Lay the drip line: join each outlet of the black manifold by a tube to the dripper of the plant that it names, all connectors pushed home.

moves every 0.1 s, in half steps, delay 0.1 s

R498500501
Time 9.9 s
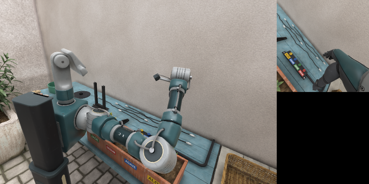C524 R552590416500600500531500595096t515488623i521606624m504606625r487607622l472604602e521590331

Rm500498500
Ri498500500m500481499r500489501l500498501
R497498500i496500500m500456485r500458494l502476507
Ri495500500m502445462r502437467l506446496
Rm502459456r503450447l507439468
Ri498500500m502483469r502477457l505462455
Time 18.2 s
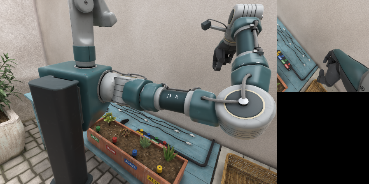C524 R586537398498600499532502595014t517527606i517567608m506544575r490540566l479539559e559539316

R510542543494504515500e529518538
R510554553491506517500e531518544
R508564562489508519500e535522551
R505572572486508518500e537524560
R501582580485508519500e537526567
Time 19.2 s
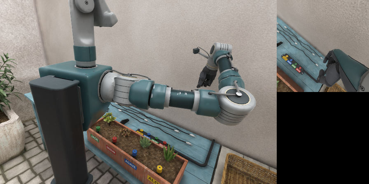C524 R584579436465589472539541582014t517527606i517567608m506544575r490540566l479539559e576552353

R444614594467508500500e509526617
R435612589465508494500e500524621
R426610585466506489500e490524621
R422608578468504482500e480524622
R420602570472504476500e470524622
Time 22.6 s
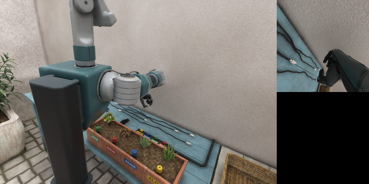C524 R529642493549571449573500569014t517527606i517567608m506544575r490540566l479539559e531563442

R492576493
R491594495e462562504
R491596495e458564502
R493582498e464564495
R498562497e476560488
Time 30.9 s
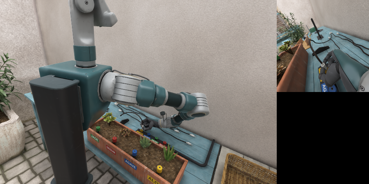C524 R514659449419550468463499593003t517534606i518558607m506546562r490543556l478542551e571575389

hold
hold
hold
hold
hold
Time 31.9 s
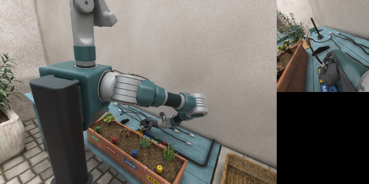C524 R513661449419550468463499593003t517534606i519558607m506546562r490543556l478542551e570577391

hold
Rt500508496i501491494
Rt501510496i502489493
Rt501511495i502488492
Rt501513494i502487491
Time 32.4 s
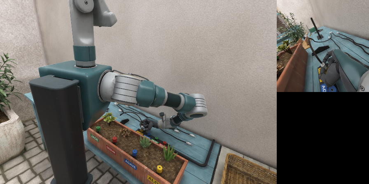C524 R513661449419550468463499593002t518534606i523557607m506546562r490543556l478542551e570577391

Rt501515493i499487492
Ri500487491
R500504500t503522487i505480485
R502508499t503523485i505478483m500499500
R502512496t504525484i506476482
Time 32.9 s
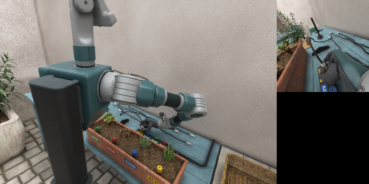C524 R513661449419550468463499593001t517536605i519558607m506545563r490543556l478542551e570577391

R502516493t504524485
R504518492t503524486
R505520491
R507524487
R509526485t503524484i505476483
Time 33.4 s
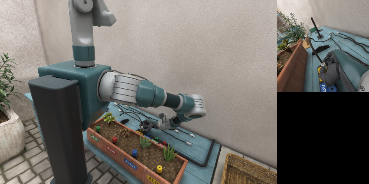C524 R512663449419549469463498593000t518537604i519558607m506545562r490543556l478542551e569579391

R511530484
R511534484
R511534484
Rt502522487
hold
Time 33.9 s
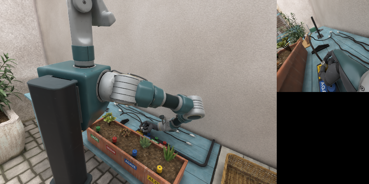C524 R513665448419550469462497593000t521540603i519561608m506545562r490543556l478542551e569580391

hold
Ri505473481
hold
hold
hold
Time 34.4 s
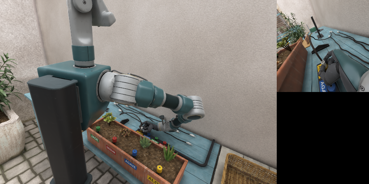C524 R513665448419550469462497593000t521540602i519562608m506545562r490543556l478542551e569580391

hold
hold
hold
R502508493t500516491i504476486
R497498500t500506497i501489496
Rt501500500i500499500
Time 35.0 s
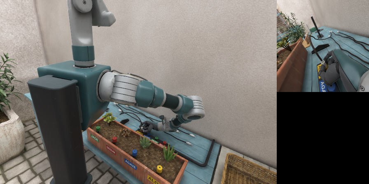C524 R513665448419550469462498593000t521540603i519561608m506545562r490543556l478542551e569579391

R499500498t501499499i500501499
R512488503503500498500t500499500i500502499
R531474511511500494500t500499500i500501499
R557464519521502484500t500495502i500503499m500500501r500499501l500500501
R574466521526506475500t498492502m500499505r500497503l500500503
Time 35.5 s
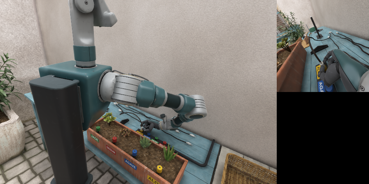C524 R518662450421554471463495593003t521537603i518564608m506545562r490543556l478542551e571576388

R583478519530510470500t497492502i499503500m500499506r500497504l500499503
R585492515529514465500t497494502i499501500m500500506r500499506l501498505
R583500512526518462500m500500506r500500504l500499503
R580504509523522462500m500500505r500500503l500500503
R578508503521524461500t499499500m500500504r500500502l500500502
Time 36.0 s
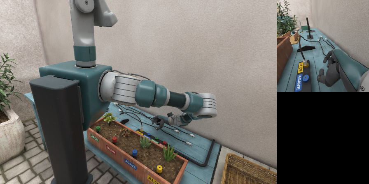C524 R543660456442582499471481594013t518528606i517567608m506544572r490540563l478540557e575569376

R576508500517526459500m500500502r500500502
R574508498514528459500r500500502
R572508498511528459500r500500502l500500501
R570508496505530458500
R570506496501530459500
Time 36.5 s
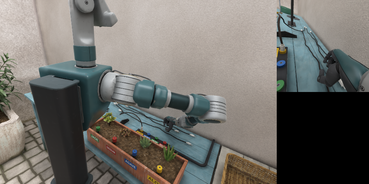C524 R562663457473595518485478596014t517527606i517567608m506544574r490540565l478540559e576567365

R572506495497530457500l501499501
R572504495494528456500
R572504495493528458500
R572502495490528457500e500504510
R572504495487526457500
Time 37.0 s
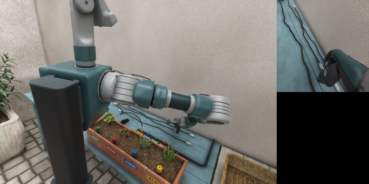C524 R585665456519597514505485599014t517527606i517567608m506544574r490540566l479539560e576565364

R574504494484524457500
R574504494484524457500
R572506492483522458500
R565510493481520459500
R557512492481516462500
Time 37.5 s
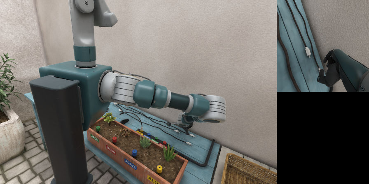C524 R606666453554584493521495598014t517527606i517567608m506544574r490540566l479539560e575569372

R539518495483512468500
R525520496486510473500
R510514500492506483500
R502504499497502492500
hold
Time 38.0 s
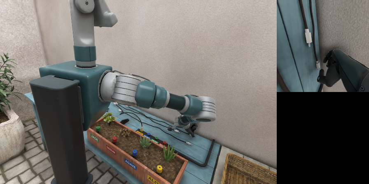C524 R613670452568571480528500596014t517527606i517567608m506544574r490540566l479539560e573574380

hold
R494508502
R491518505e493512518
R492522503e493512521
R496518501
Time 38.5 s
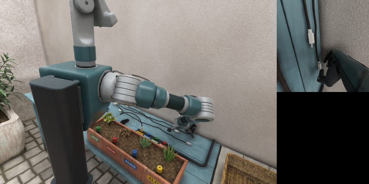C524 R612672453568571480528500596014t517527606i517567608m506544574r490540566l479539560e573576382

R497512500
R499508498
hold
hold
hold
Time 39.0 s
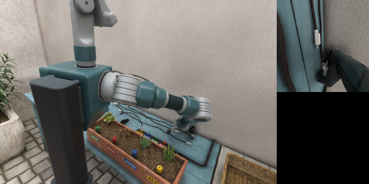C524 R612675453568571480528500596014t517527606i517567608m506544574r490540566l479539560e572577383

R497502500t500505500i500495500
R497504500
R496504498t501504500i501495500
Ri501494499
hold
Rt501501500i501495500
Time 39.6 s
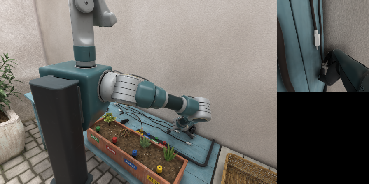C524 R612675453568571481528499596007t517532606i518563608m506544574r490540566l479539560e572578383

Rt501501499i501496498
Rt501510495i502489494m500500498r500500498l500500498
Rt503518490i504482489m500500497r500500497
R498504497t503520489i504482489m500500497l501500497
Rt504521489i504481490m500500497r500500497
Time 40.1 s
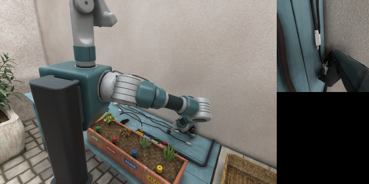C524 R612676453568571480528500596003t517534605i518559606m506544572r490540564l479539558e572578383

Rm500500497r500500497l501501497
Rm500500497r500500497
Rt503519489m500500497r500500497l500500498
Ri504481489m500500497r500500497l500500498
hold
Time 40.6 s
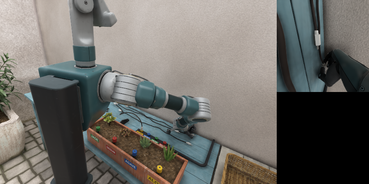C524 R612675453568571481528500596001t518535605i518559607m506544566r491540559l479540554e572578383

R496502498m500500497r499501498l500501498
R482492503
R464480513
R436468525498498504500t502518490i504482489m500501499r500501499l500501499
R410464531495496506500t502513493i503486492m500501498r500501498
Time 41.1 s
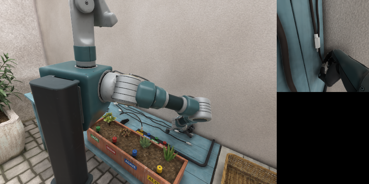C524 R607673455568571481528500596001t518535605i518559607m506544564r490541557l479541552e572576383

R393464538492494509500t501509495i502490494l500501498e498484524
R382468541491492512500t501508496i502490495m500501499r500501499e496486534
R381466542491492515500t501511494i502489494r500502499e494488538
R380466537489492516500t501508496i502492496e493490536
R380462535491492517500t501510495i502491495e491490540
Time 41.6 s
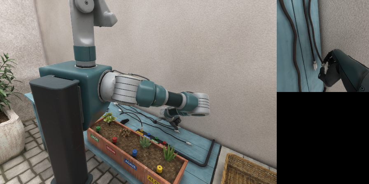C524 R576664466560577479520510597003t518534606i518558607m506545562r490543555l478542550e571573391

R378462531490492520500t501508496i502492496l500500501
R382458528488492524500m500500501
R386456525488490527500i501492496
R389456520487490533500t501511494i501490494e492478532
R395454515487490535500t500509495i500492496
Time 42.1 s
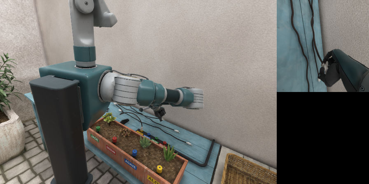C524 R545654473544586476508523597003t518534606i519558607m506545563r490543555l478542551e568570401

R405452508488490540500t501511494i502490495
R414454500487488543500
R427456494488488547500
R439458487490490549500t501513493i501488493
R451460480490490549500t501515491i501486492
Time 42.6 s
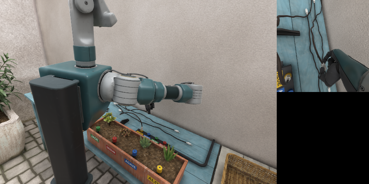C524 R523642473512594469487533594003t518534606i519558607m506545563r490543555l478542551e569566401

R460464475491490550500t502517489i503484490
R471468469492490552500t502519488i504483489
R480472465494490551500t502520488i503482488
R490478457494490551500t502522487i505480488
R496482452494488551500i504480488
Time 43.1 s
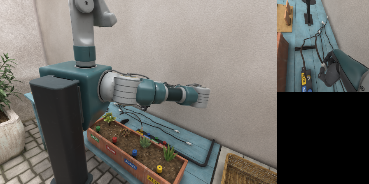C524 R515634465474589462465528589002t519535605i518558607m506545563r490543555l478542551e573567390

R507490447495488552500
R516498442496488551500
R527514436498490550500
R533530434498488550500e499526460
R538558438498488547500e493538481
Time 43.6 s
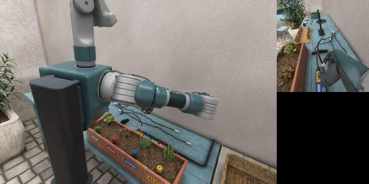C524 R520635449443569455447511584002t519536606i519558608m506545563r490543555l478542551e574572376

R535578447500490543500t501518489i504482489m500500499e484554502
R525586463501494527500t500513492i503486492l500501499
R513580477t499509495i502490495
R504562489t499511494i502489494
R501544494t500510495i502490495l501499500
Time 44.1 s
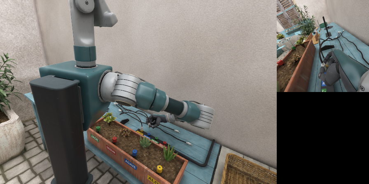C524 R526654441432556452442500582002t518535606i518558608m506545562r490543555l477543550e570584378

R499524498l501499501
Rm500500501
hold
hold
R499500498508500504500
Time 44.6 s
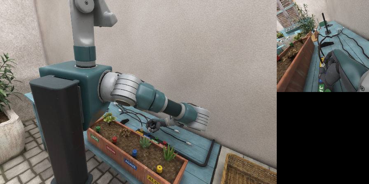C524 R526658441433556452442500582003t518534606i518558608m506545563r490543555l478542551e569586378

R499502498515500509500t500510495i502491495
R499504496519500511500t500509496i502492496e490524490
R499506496517500509500
R499506496512500506500i501492496e491524495
hold
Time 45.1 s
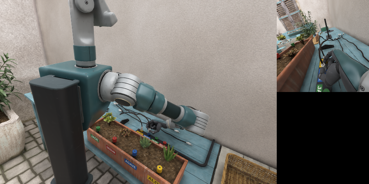C524 R526659440428557460443485581003t518534606i519558608m506545563r490543555l478542551e568590376

hold
R497498500t500508496
hold
hold
R499498496499500496500
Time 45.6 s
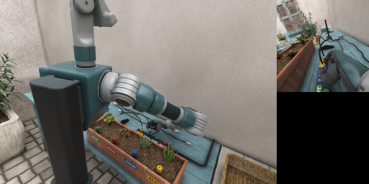C524 R526659440428557460443485581003t518534606i518558608m506545563r490543555l478542551e567591376

R501498494499500493500
hold
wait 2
R497500500
R497502500
R496506501
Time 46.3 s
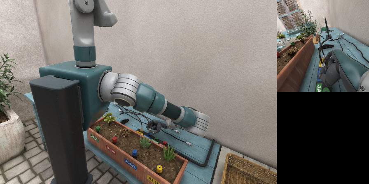C524 R527659440430559460442487581003t518534606i518558608m506545563r490543555l478542551e568590375

R494508502
R494508502
R497508500
hold
Rt500509495
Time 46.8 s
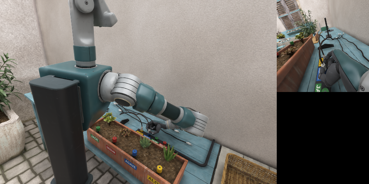C524 R526661441430559460442487581003t518534606i518558608m506545563r490543555l478542551e567591376

Rt500511494i502491495r500500501
Rt500513493i502489494
Rt501516491i503486492
R498506497t502524485i505479486
R498510497t503526481i506477483
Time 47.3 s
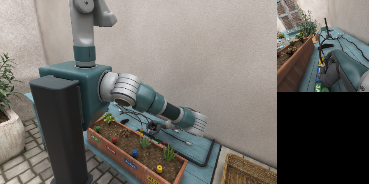C524 R526661441430559460442487581003t518534606i518558607m506545563r490543556l478542551e567591376

R500512497i505476483
R504516495i506476483
R505518491t501525483
R507520489
R507524487
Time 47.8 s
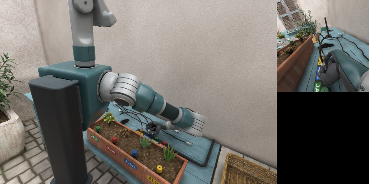C524 R526663440430559460442486580000t521537605i518559608m506545563r490543556l478542551e566593377

R509526485t501523484i506474481
R509530485498500497500
R510530487
R509528488t498519487i506472480
hold
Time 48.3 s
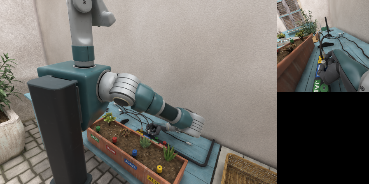C524 R527666439430559460442485580000t524542602i518563609m506545563r490543556l478542551e565594378

hold
hold
hold
R504508495t499514491i505475485
R499500498t499506497i502489496
R499500498t500499500i500499500
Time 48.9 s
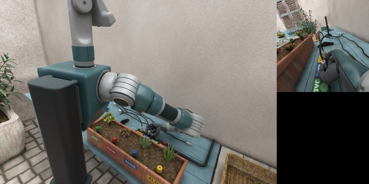C524 R527665439430559460442486580000t524541603i518562609m506545563r490543556l478542551e566594377

R502500499i500501500
R512490503495506494500t500499500i499501499
R529480511493512488500t500498500i500501499
R549472518490520477500t499493500i500503498m500500501r500499501l500500501
R562474518485526471500t497490502m500499505r500498503l500498504
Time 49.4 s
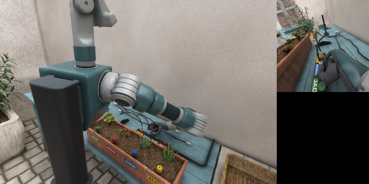C524 R535662442433565463449498586006t524536603i518567608m506545563r490543557l478542551e568589375

R565480515484528467500t495491503i499502499m500498507r500497504l500499503e525446480
R564488511483528462500t495494503i499500500m500498508r500498506l501498505
R562492508482526461500m500500506r500500504l501500503
R561494503484526459500t498498501i500499500m500500504r500500504l500500503
R558498500484524457500l500500502
